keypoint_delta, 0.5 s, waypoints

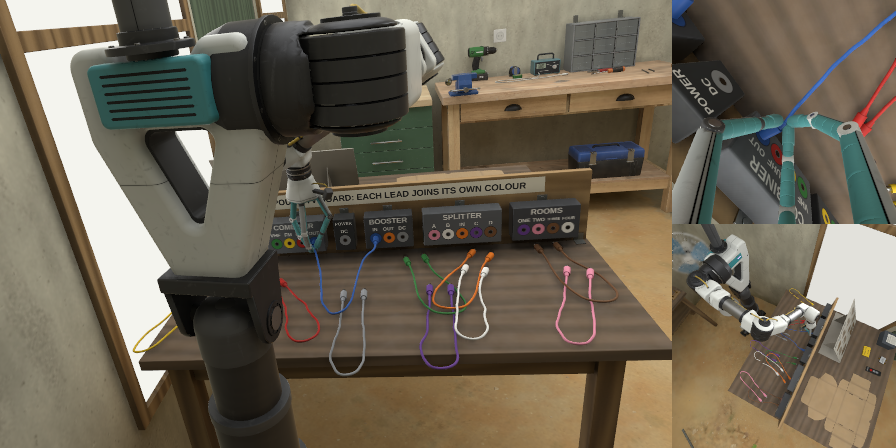R -123 552 1149, 2 99 12, -93 6 -37, 4, tips 0 -8 198, 6 7 200, -2 8 198. Base. Camera 616, -5 40 92, 99 11 0

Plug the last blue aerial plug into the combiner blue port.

R498497513505499507494500502t500512496i480484490m513486493
